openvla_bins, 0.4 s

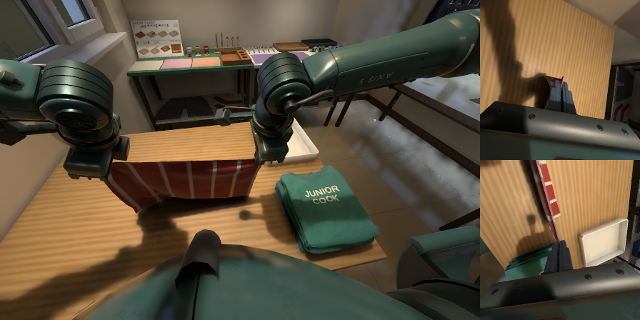R 48 -10 420, -5 44 90, -15 -89 43, 2. L -285 15 363, -47 42 78, -8 -89 44, 2. Base. Head -10 46. Camera 1316, 0 -69 -72

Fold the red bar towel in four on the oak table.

133 185 122 122 128 128 1 137 164 102 123 127 127 2 128 128 128 128 128
